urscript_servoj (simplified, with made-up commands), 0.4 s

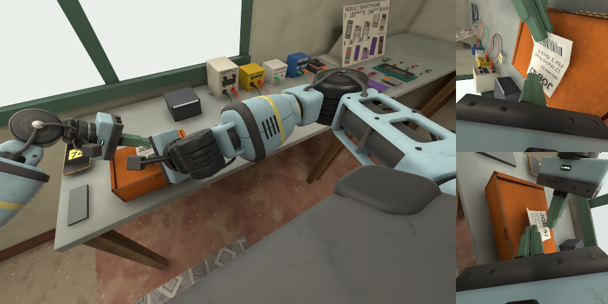R joints 115 30 -95 122 -151 64 7, 535 3 100, 69 43 -58, 65 -2 76, 0. L joints 94 23 -54 77 -84 68 -135, 614 12 92, 4 -79 -61, -7 61 -79, 0. Torso joints 342. Base. Camera 203 -37 448, 56 -31 -77, -48 -88 0
right: servoj([2.0134, 0.5245, -1.6633, 2.1346, -2.6432, 1.1246, 0.1164])
right: rq_move(255)
left: servoj([1.6431, 0.3945, -0.9493, 1.3419, -1.4699, 1.1872, -2.3634])
left: rq_move(255)
set_torso([0.342])
set_base([0.000, 0.000, 0.0000])

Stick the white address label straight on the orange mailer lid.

right: servoj([2.0142, 0.5264, -1.6573, 2.1572, -2.6255, 1.1445, 0.1244])
right: rq_move(222)
left: servoj([1.6295, 0.3819, -0.9562, 1.3245, -1.4790, 1.1716, -2.3780])
left: rq_move(254)
set_base([0.000, 0.000, 0.0002])
